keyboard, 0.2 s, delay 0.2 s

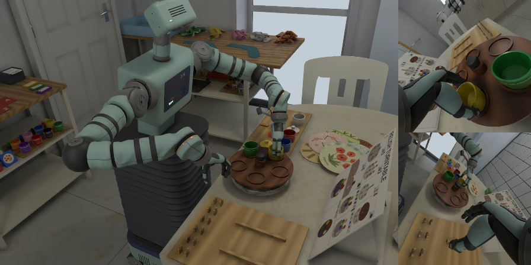R 4 696 836, 0 100 0, 86 0 51, 52, tips 13 7 105, 20 72 105, 5 72 105. L 244 795 1099, 0 100 0, 11 0 99, 48, tips 12 -7 105, 21 -67 105, 5 -68 105. Base. Camera 1637, -4 53 85, 100 7 0

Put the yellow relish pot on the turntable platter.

R> x1 L> d1 f1 q1 x1 thumb 0 12 1 index 1 -6 0 middle -1 -6 1
